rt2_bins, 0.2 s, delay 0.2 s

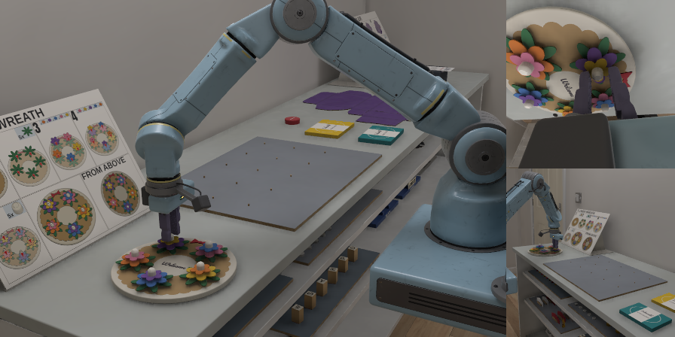R 556 298 47, 1 1 -100, 11 -99 0, 22. Base. Camera -142 1138 563, 48 -81 -34, -86 -51 -3

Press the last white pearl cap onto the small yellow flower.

0 128 128 140 128 128 128 178 128 128 128
